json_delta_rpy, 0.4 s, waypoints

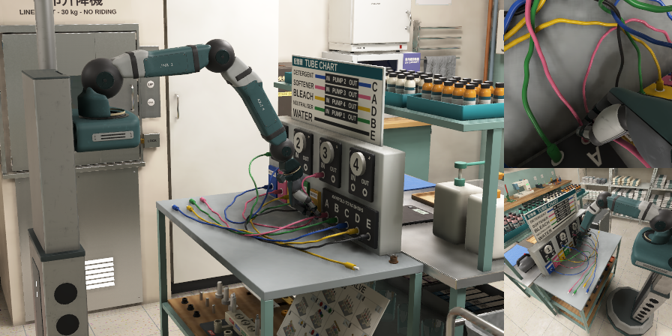R 695 -90 55, 55 -58 -60, -1 71 -70, 0, tips 17 37 124, 17 54 126, 6 45 63. Camera -392 -2022 707, 40 89 -22, 91 -41 0

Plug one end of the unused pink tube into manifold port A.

{"arm": {"position": {"x": -1.5, "y": -0.4, "z": -3.0}, "rotation": {"roll": -0.2, "pitch": -1.0, "yaw": 0.3}, "thumb": {"thumb_x": 3.3, "thumb_y": 34.9, "thumb_z": -18.1}, "index": {"index_x": 6.5, "index_y": -35.5, "index_z": -21.5}, "middle": {"middle_x": 0.0, "middle_y": 0.0, "middle_z": -0.1}}}
